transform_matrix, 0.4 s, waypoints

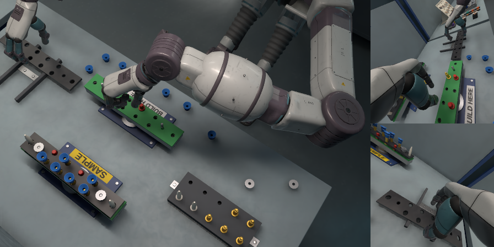R 790 -415 78, 0 0 -100, 100 5 0, 71, tips 22 12 154, 30 104 155, 6 104 155. L 774 -16 144, 2 1 -100, -70 72 -1, 12, tips 21 -35 153, 23 -81 155, 9 -55 92. Base. Camera 1088 428 1058, -36 -27 -89, -63 78 2
right matrix: -0.047 0.999 0.000 0.790 0.999 0.047 0.000 -0.415 0.000 0.000 -1.000 0.078; gripper: 0.071; thumb: 0.022 0.012 0.154; index: 0.030 0.104 0.155; middle: 0.006 0.104 0.155
left matrix: -0.715 -0.699 0.023 0.774 -0.699 0.715 0.011 -0.016 -0.024 -0.008 -1.000 0.144; gripper: 0.012; thumb: 0.021 -0.035 0.153; index: 0.023 -0.081 0.155; middle: 0.009 -0.055 0.092
base: 0.000 0.000 0.000

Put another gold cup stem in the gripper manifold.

right matrix: -0.047 0.999 0.000 0.790 0.999 0.047 -0.001 -0.416 -0.001 0.000 -1.000 0.078; middle: 0.006 0.103 0.155
left matrix: -0.715 -0.699 0.010 0.784 -0.698 0.715 0.015 0.134 -0.018 0.003 -1.000 0.132
